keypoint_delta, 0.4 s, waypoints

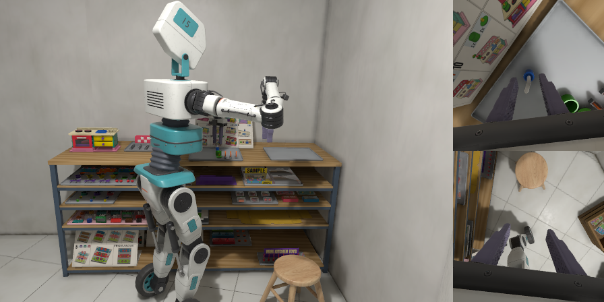R 203 325 1489, 0 100 0, 17 0 -99, 70. L -49 501 2132, 0 100 0, 77 0 -64, 42. Base. Camera 565, 1 26 97, 100 -2 0

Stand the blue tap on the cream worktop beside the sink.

R500500500 L500532499498500498501500501 B500500500
